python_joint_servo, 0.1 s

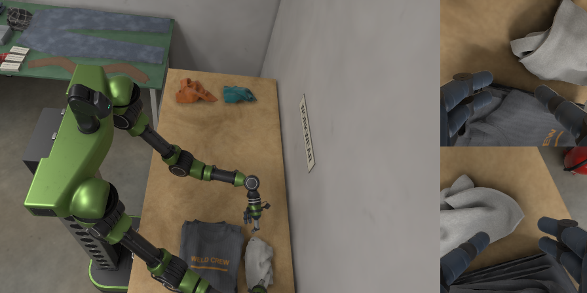R joints 24 38 53 56 -88 93, 688 -355 896, 11 25 -96, -45 -85 -27, 50, tips 0 -34 145, 12 33 146, -12 33 146. L joints -13 34 62 55 -70 117, 675 -52 918, 0 -34 -94, 32 -89 32, 43, tips 0 31 145, 12 -30 146, -12 -30 146. Torso joints 658. Base. Camera 377 -637 2432, 8 57 -82, 99 1 10
right.servo_j([0.426, 0.656, 0.930, 0.973, -1.541, 1.624])
right.gripper.move(0.050)
right.move_thumb(0.000, -0.034, 0.145)
right.move_index(0.012, 0.033, 0.146)
right.move_middle(-0.012, 0.033, 0.146)
left.servo_j([-0.229, 0.590, 1.082, 0.953, -1.230, 2.037])
left.gripper.move(0.043)
left.move_thumb(0.000, 0.031, 0.145)
left.move_index(0.012, -0.030, 0.146)
left.move_middle(-0.012, -0.030, 0.146)
torso.move(0.658)
base.move(0.000, 0.000, 0.000)

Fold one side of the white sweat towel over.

right.servo_j([0.435, 0.657, 0.845, 1.019, -1.496, 1.537])
right.move_thumb(0.000, -0.035, 0.145)
right.move_index(0.012, 0.032, 0.147)
left.gripper.move(0.044)
